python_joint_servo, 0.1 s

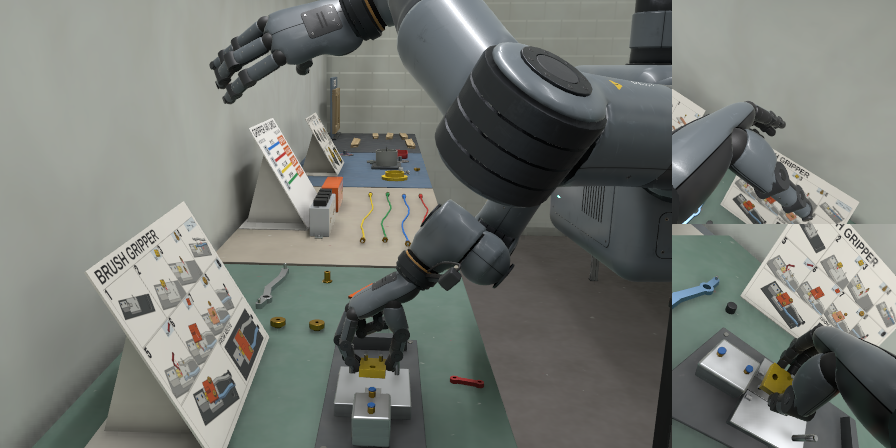R joints 15 33 -65 131 -9 -98 76, 397 -36 86, 0 0 -100, 100 -8 0, 33, tips 17 22 123, 26 71 124, 6 71 124, -13 42 57. L joints 77 57 -33 119 -127 89 -54, 540 3 500, 49 -68 -55, -80 -60 4, 96, tips 17 13 122, 29 -106 123, 6 -107 125, -18 -107 121. Torso joints 685. Base. Camera 445 855 505, 1 -97 -23, -100 -1 0
right.servo_j([0.267, 0.570, -1.126, 2.287, -0.159, -1.703, 1.325])
right.gripper.move(0.033)
right.move_thumb(0.017, 0.022, 0.123)
right.move_index(0.026, 0.071, 0.124)
right.move_middle(0.006, 0.071, 0.124)
right.move_ring(-0.013, 0.042, 0.057)
left.servo_j([1.337, 0.998, -0.582, 2.072, -2.217, 1.549, -0.946])
left.gripper.move(0.096)
left.move_thumb(0.017, 0.013, 0.122)
left.move_index(0.029, -0.106, 0.123)
left.move_middle(0.006, -0.107, 0.125)
left.move_ring(-0.018, -0.107, 0.121)
torso.move(0.685)
base.move(0.000, 0.000, 0.000)

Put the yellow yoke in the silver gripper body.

right.servo_j([0.263, 0.570, -1.128, 2.279, -0.161, -1.691, 1.328])
right.gripper.move(0.018)
right.move_thumb(0.019, 0.040, 0.119)
right.move_index(0.025, 0.062, 0.122)
right.move_middle(0.006, 0.061, 0.122)
right.move_ring(-0.013, 0.041, 0.057)
left.servo_j([1.335, 1.000, -0.580, 2.073, -2.216, 1.547, -0.947])
